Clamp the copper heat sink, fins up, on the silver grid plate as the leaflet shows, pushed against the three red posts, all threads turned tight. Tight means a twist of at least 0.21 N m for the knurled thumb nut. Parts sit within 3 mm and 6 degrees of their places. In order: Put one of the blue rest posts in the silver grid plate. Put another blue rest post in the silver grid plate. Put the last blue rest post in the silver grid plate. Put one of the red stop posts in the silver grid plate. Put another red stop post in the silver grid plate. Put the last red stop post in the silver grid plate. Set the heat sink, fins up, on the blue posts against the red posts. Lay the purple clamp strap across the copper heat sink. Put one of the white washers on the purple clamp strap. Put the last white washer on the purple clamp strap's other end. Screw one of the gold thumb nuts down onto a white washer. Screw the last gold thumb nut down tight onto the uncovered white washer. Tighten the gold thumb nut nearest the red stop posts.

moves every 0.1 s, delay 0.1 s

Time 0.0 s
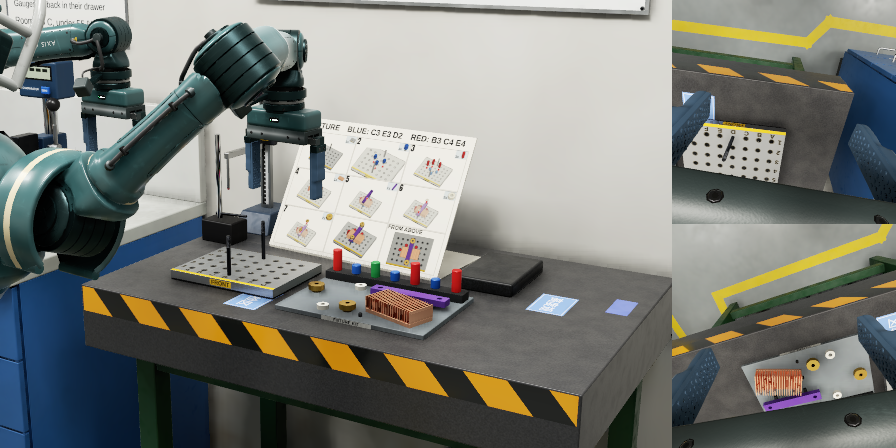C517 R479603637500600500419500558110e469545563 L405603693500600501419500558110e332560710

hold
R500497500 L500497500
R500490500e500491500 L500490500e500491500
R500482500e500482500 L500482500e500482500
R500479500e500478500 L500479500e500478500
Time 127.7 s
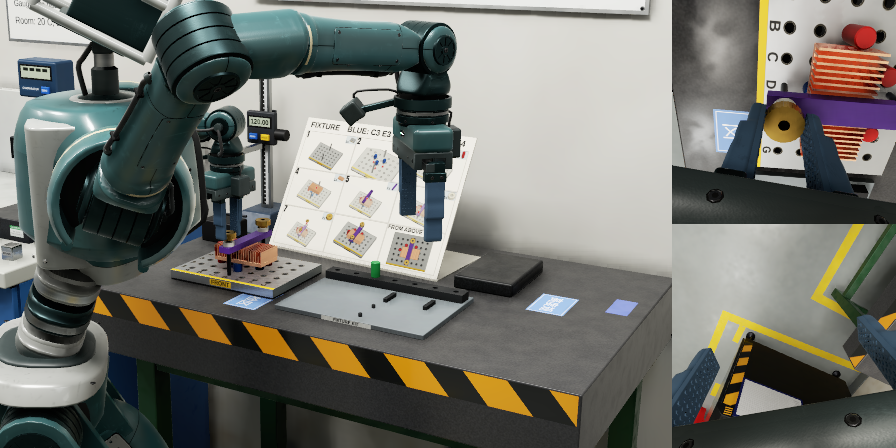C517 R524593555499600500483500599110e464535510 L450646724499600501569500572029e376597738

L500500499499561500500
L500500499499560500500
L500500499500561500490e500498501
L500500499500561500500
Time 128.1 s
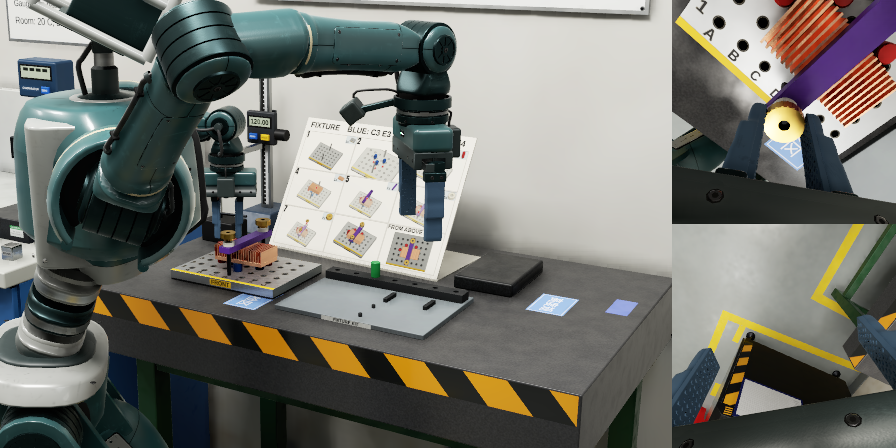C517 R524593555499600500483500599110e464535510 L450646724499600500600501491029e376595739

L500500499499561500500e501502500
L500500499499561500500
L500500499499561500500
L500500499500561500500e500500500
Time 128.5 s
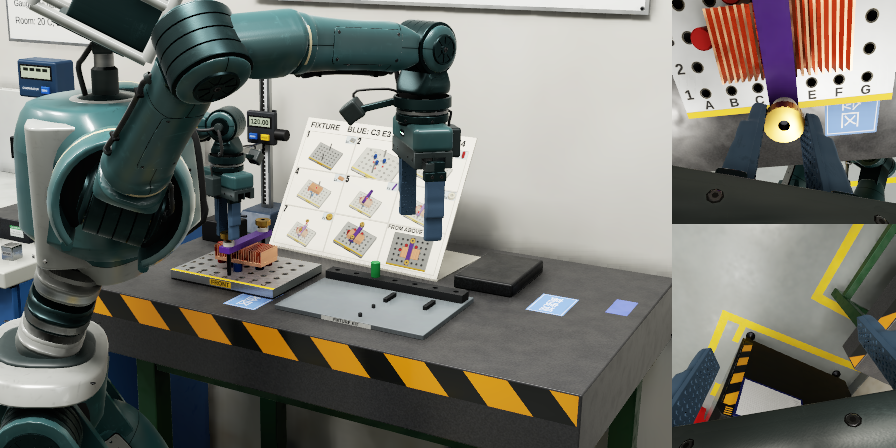C517 R524593555499600500483500599110e464535510 L450646724499600501555501417028e377595739

L500500499499561500500
L500500499499561500500
L500500499499561500500e500499500
L500500499499561500500
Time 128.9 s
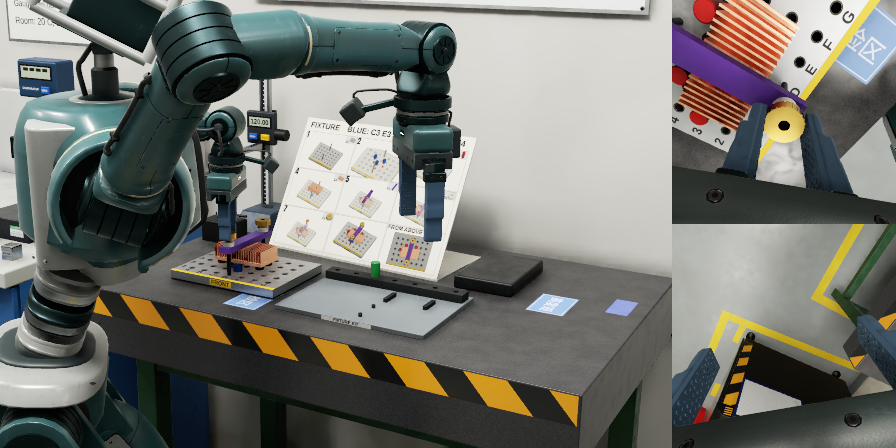C517 R524593555499600500483500599110e464535510 L450646724499600501469501405028e377594739

L500500499499561500500e500499500
L500500499499561500500
L500500499499560500500e501501499
L500500499499560501500
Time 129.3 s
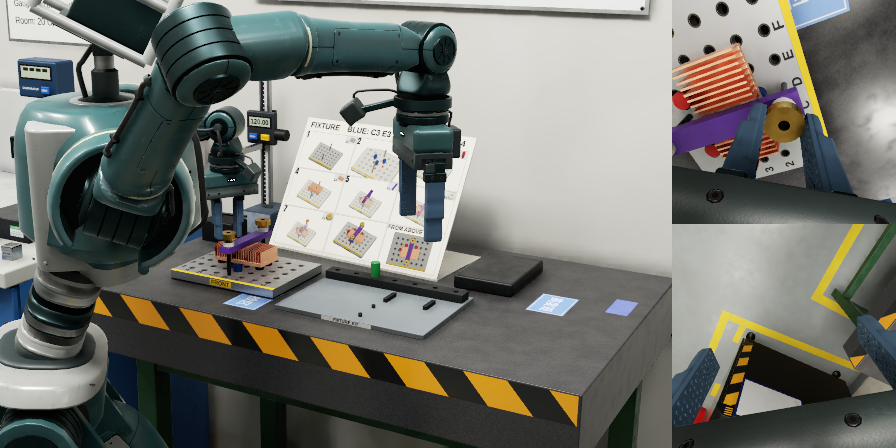C517 R524593555499600500483500599110e464535510 L450646724500600501406500465028e376594739

L500500499499561501500e501499501
L500500499499561500500
L500500499500561500500e500500500
L500500499500561500500
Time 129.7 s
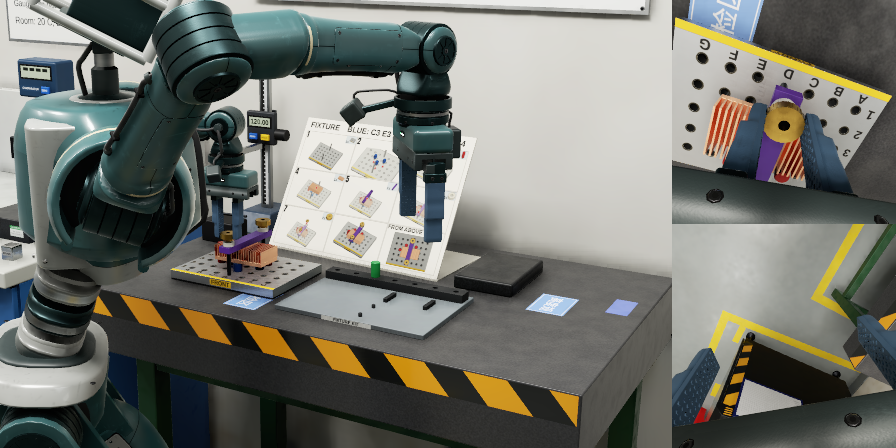C517 R524593555499600500483500599110e464535509 L450647724500600501414499550028e376593739

L500500499499561500500e500499500
L500500499499561501500
L500500499499557500500e499499500
L500500499499536500500
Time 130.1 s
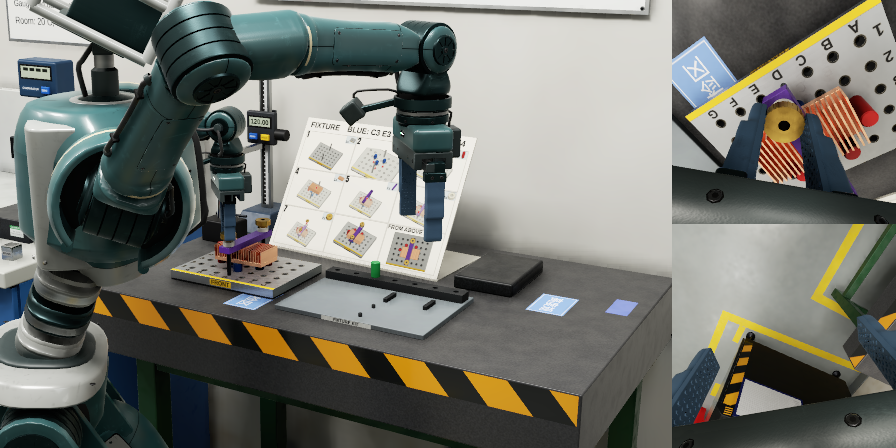C517 R524593555499600500483500599110e464535510 L450647724499600501486499599028e376592739

L500500499500513500500
L500500499500502500500
hold
L500500499500496500510
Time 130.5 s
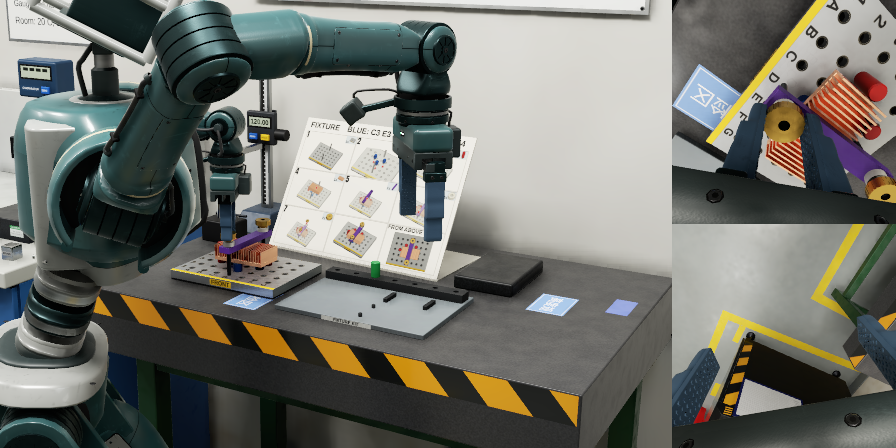C517 R524593555499600500483500599110e464535510 L450647724500600501507499600028e376592739

L500500499500475500508e500502500
L500500500500452500500
L500500500500441500500e499502500
L500500500500439500500
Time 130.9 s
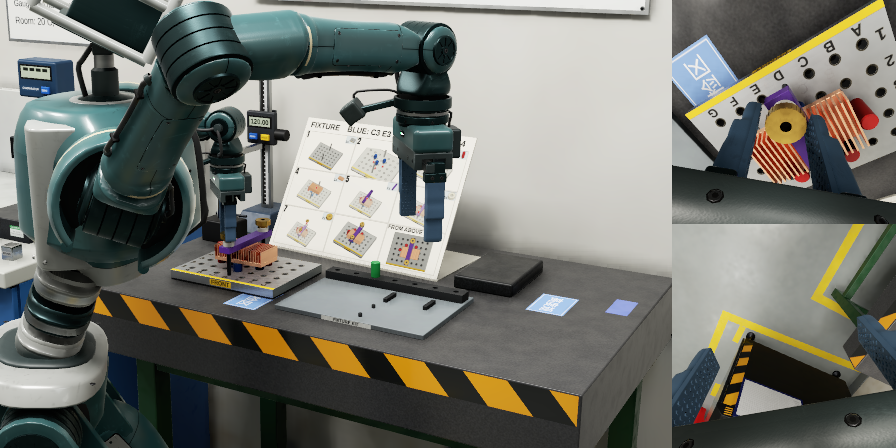C517 R524593555499600500483500599110e464535510 L450647724499600501462499592036e376592739

L500500500500439500500e500505499
L500500501501440500500
L500500501501439500500
L500500500500439500500e500502500
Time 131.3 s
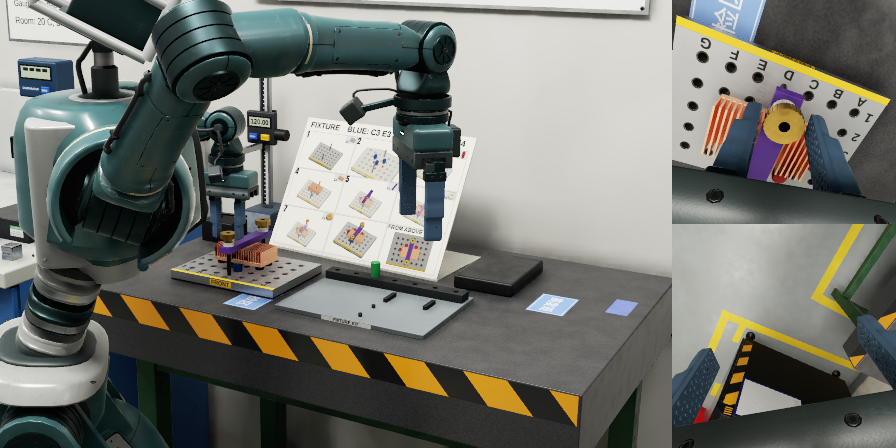C517 R524593555499600500483500599110e464535509 L450647724499600501401499516036e377593739

L500500500500440500500
L500500500500440500500e500502500
L500500500501439500500
L500500500501439500500e500503500
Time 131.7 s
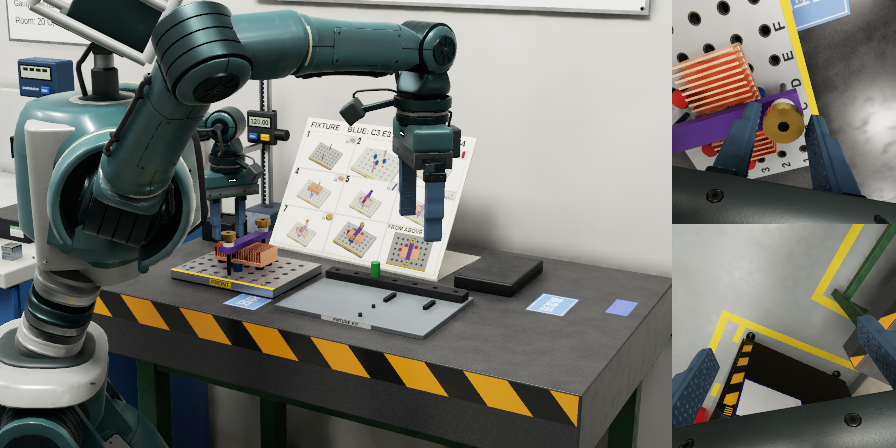C517 R524593555499600500483500599110e464535510 L450647724499600501418500442036e377594739

L500500499500439500500
L500500500500439500500e500505499
L500500500500440500500
L500500500501439500500
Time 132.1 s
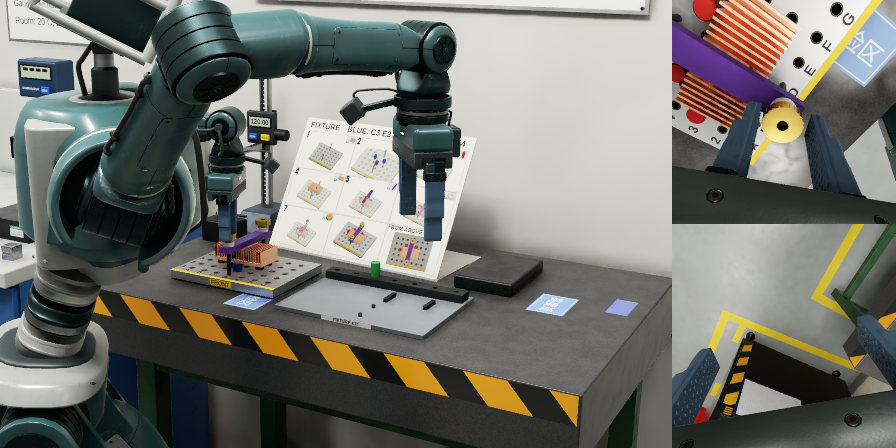C517 R524593555500600500483500599110e464535510 L450647724499600500495500400036e377595739

L500500500501439500500e500502500
L500500500501439500500
L500500500500440500500e500504499
L500500500500439500500
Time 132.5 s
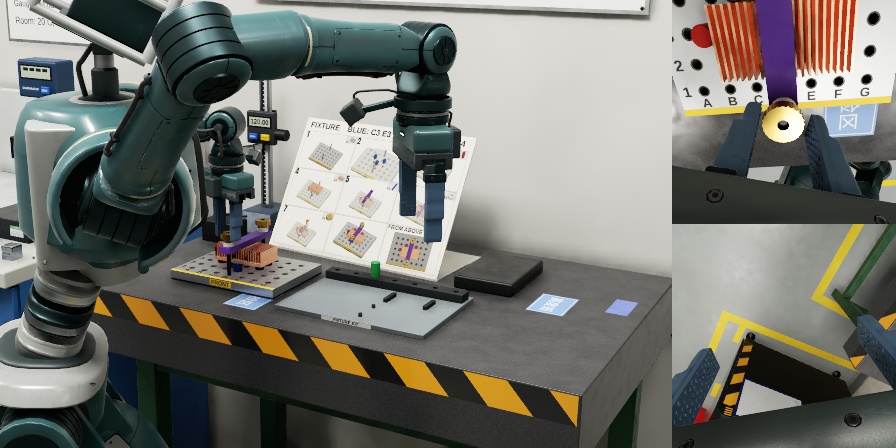C517 R524593555499600500483500599110e464535510 L450647724499600501574501433036e377595739

L500500500500439500500e500503499
L500500500500440500500
L500500500501440500500
L500500500501439500500e500502500
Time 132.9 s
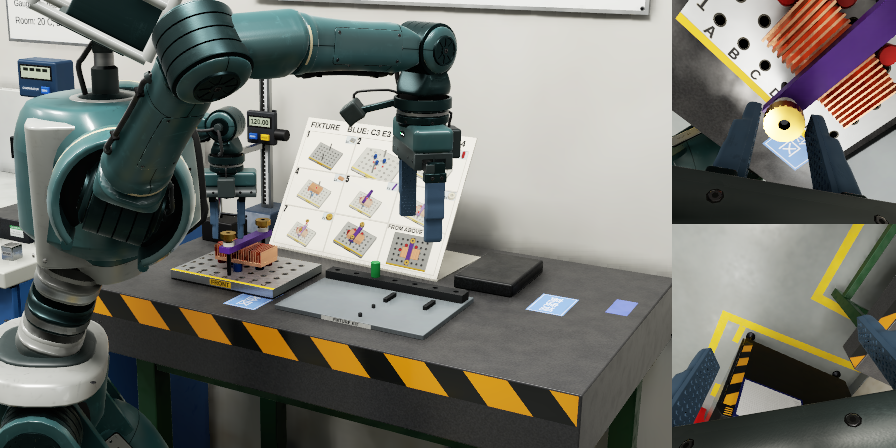C517 R524593555499600500483500599110e464535509 L450647724500600500599500516036e376596738

L500500500500439500500
L500500500500443500500e500503500
L500500500500464500500
L500500500500487500500
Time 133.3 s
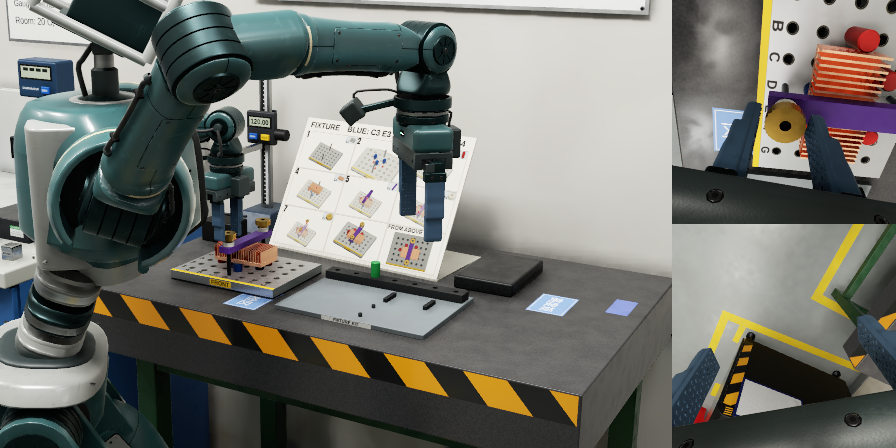C517 R524593555499600500483500599110e464535510 L450647724500600501554500584036e376597738

L500500500
hold
L500500500500504500485
L500500500500525500500
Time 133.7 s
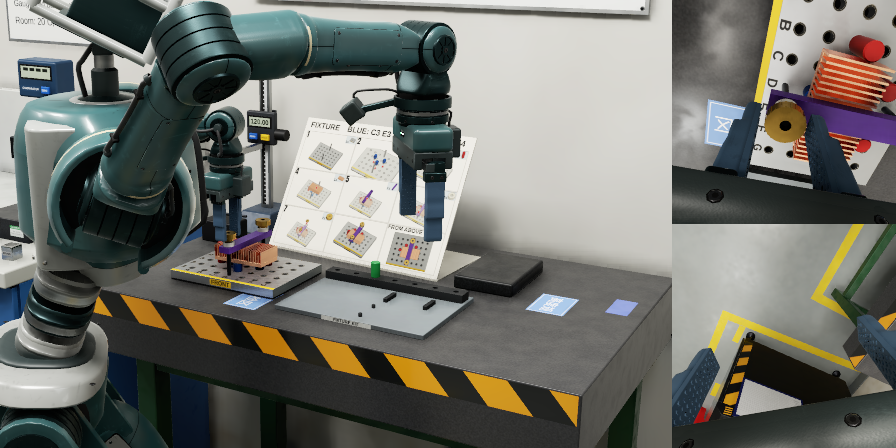C517 R524593555499600500483500599110e464535510 L450647724500600500551500586036e376597738

L500500500500548500500e501500500
L500500499499559500500
L500500499499560500500e501499500
L500500499500561500500
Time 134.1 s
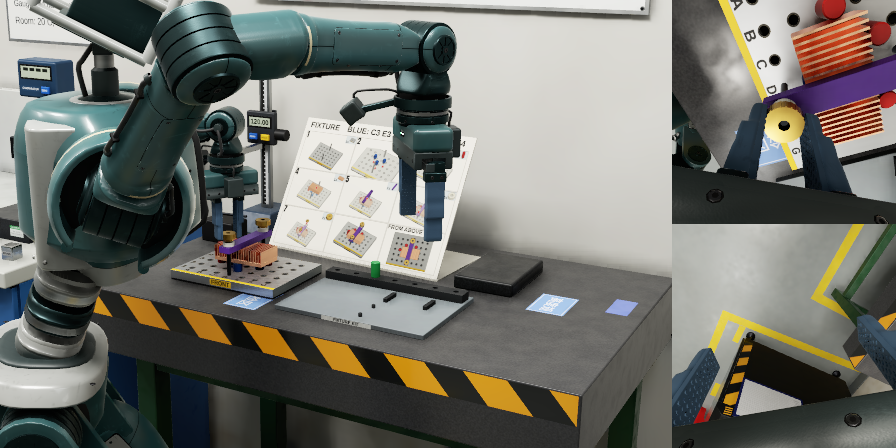C517 R524593555499600500483500599110e464535510 L450647724500600500597500525027e376596738

L500500499500561500492e501500500
L500500499500561501500
L500500499499561500500
L500500499499561500500e501500500
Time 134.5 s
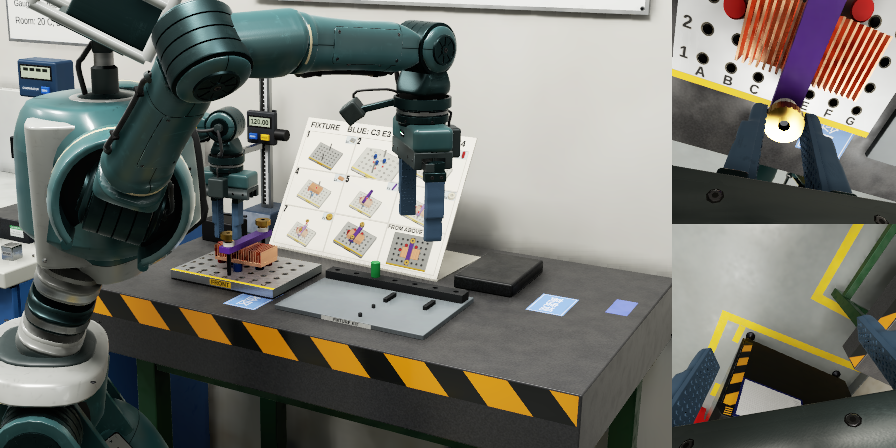C517 R524593555499600500483500599110e464535510 L450647724499600501586501449027e376596739

L500500499500561500500
L500500499500561500500
L500500499499561500500e501500500
L500500499499561500500
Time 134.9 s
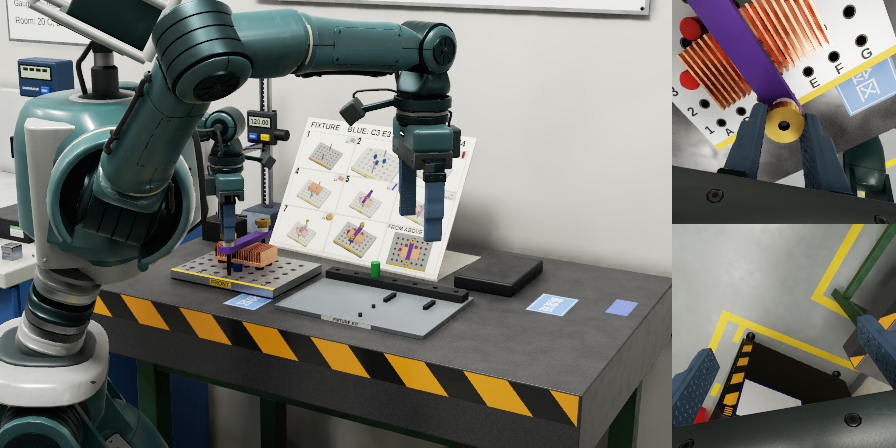C517 R524593555499600500483500599110e464535509 L450647724499600501514501401027e376594739

L500500499499561500500
L500500499499561500500e501499500
L500500499499561500500
L500500499499561501500e501501501
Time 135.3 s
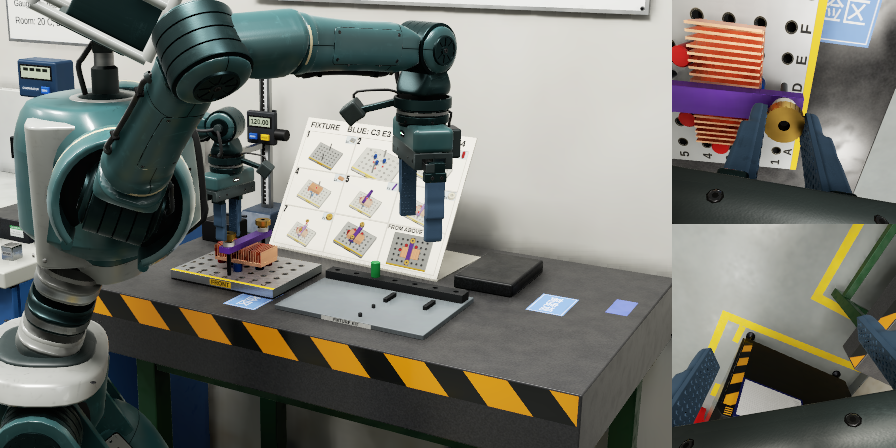C517 R524593555499600500483500599110e464535509 L450647724500600501423500436027e376594739

L500500499499561501500
L500500499499561501500
L500500499499561500500e500498500
L500500499499561500500
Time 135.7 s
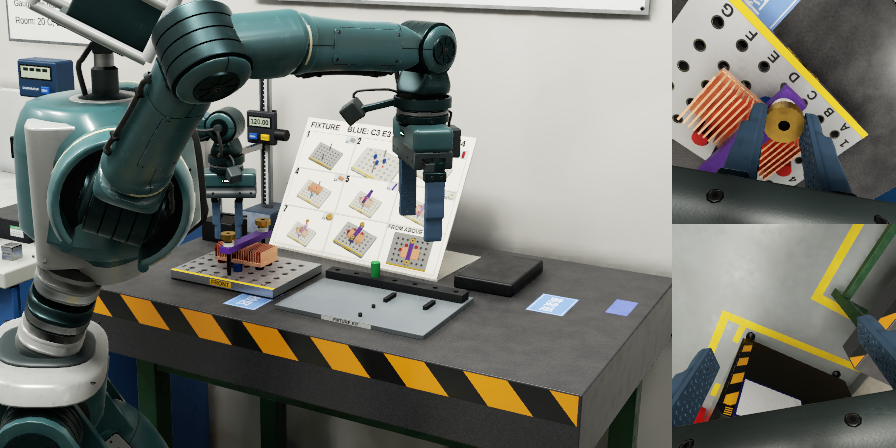C517 R524593555499600500483500599110e464535510 L450647724500600501400500508027e376593739

L500500499499561501500e501500501
L500500499499561501500
L500500499500561500500e500499500
L500500499500561500500
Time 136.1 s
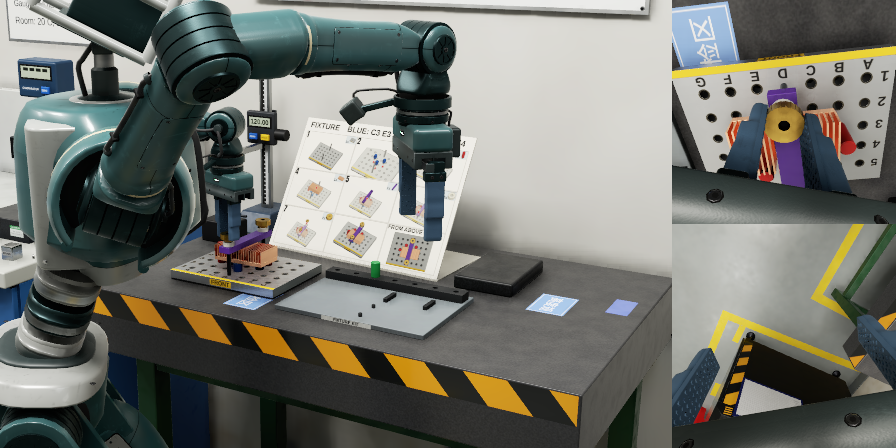C517 R524593555499600500483500599110e464535510 L450647724500600501445499583027e376593739

L500500499499557500500e499500500
L500500499499536500500
L500500499500513500500
hold
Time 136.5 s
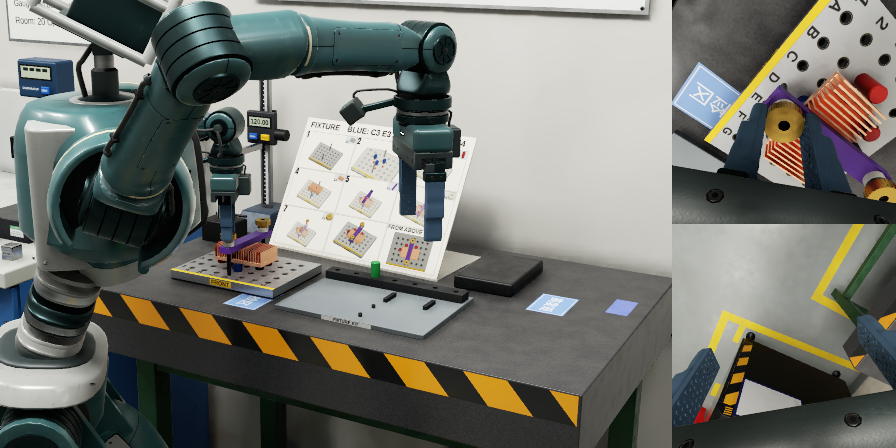C517 R524593555499600500483500599110e464535510 L450647724500600501507499600027e376592739

hold
L500500499500475500510
L500500499500450500509e501502500
L500500500500439500500
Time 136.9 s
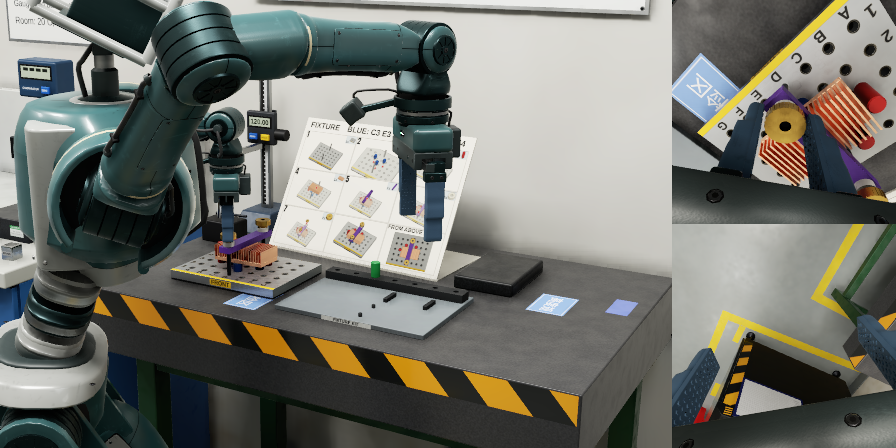C517 R524593555499600500483500599110e464535510 L450647724500600501472499596036e376592739

L500500501500439500500e500502500
L500500500500440500500
L500500500500439500500e501505499
L500500500500439500500
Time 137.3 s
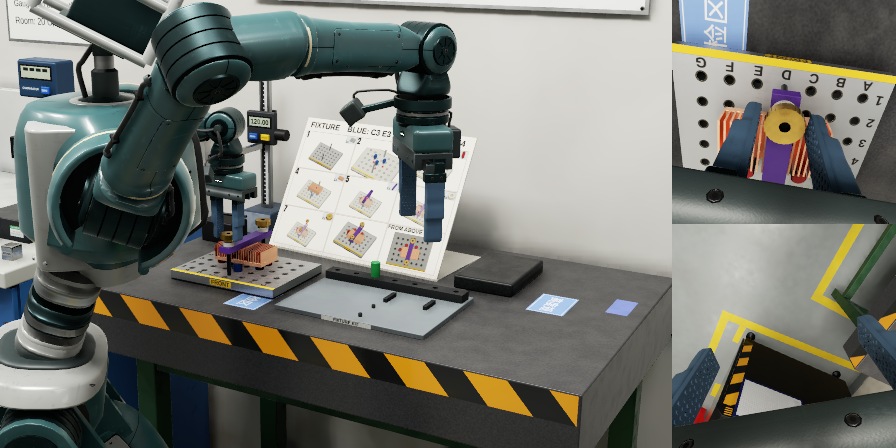C517 R524593555499600500483500599110e464535510 L450647724499600501408499538036e376593739

L500500500500439500500
L500501500501440500500e501502501
L500500500501440500500
L500499500500440500500e500503500
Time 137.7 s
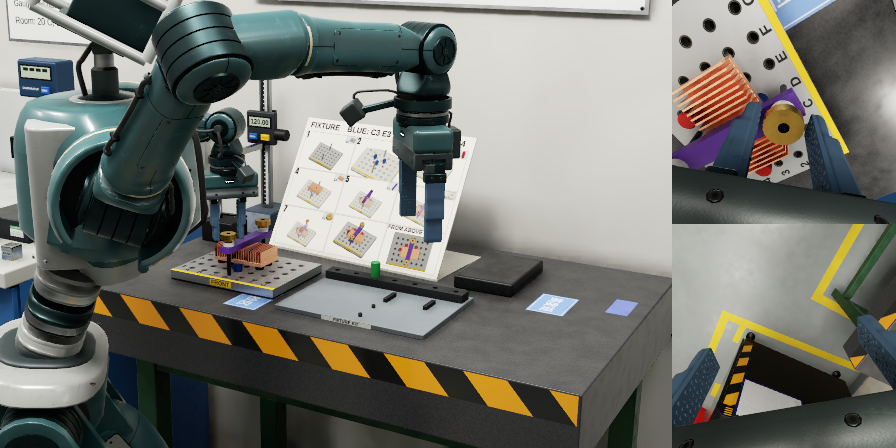C517 R524594555499600500483500599110e464535510 L450647724499600501408500462036e377593739

L500499500500439500500
L500500500500439500500e500501500
L500501500500439500500e500505499
L500500500500439500500
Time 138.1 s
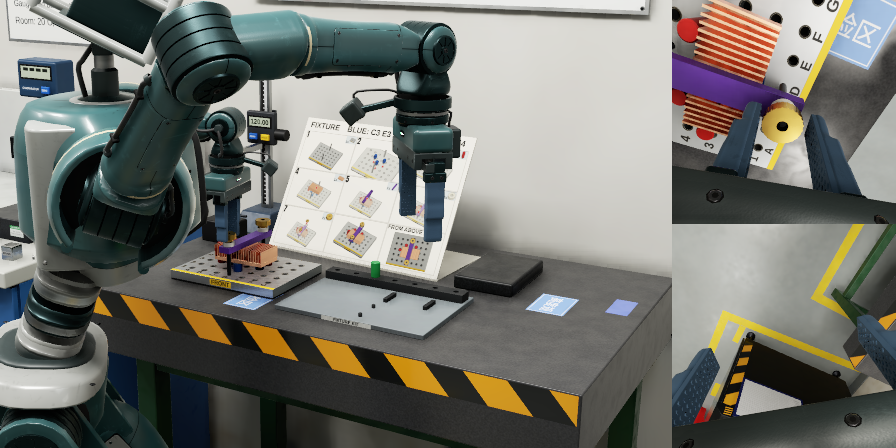C517 R524593555499600500483500599110e464535510 L450647724499600501472500404036e377594739

L500500500501439500500
L500500500501439500500e500502500
L500500500500440500500
L500500500500440500500e500505499
